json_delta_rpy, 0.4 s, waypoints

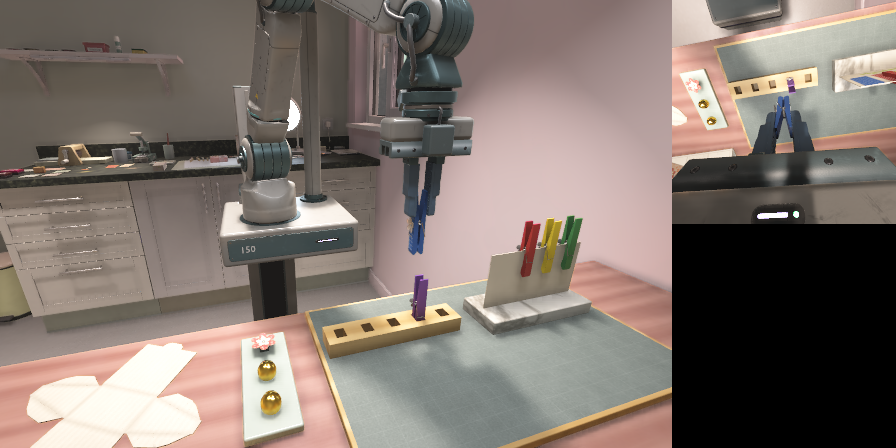R 531 179 231, -1 0 -100, 7 100 0, 17. Base. Camera 925 -54 363, -91 25 -33, 27 96 -1

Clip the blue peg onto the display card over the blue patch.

{"arm": {"position": {"x": 2.3, "y": 91.4, "z": -5.6}, "rotation": {"roll": -0.2, "pitch": 0.0, "yaw": -51.8}, "grip": 0.14}, "base": {"forward": -0.2, "left": 0.0, "turn_left": 0.0}}
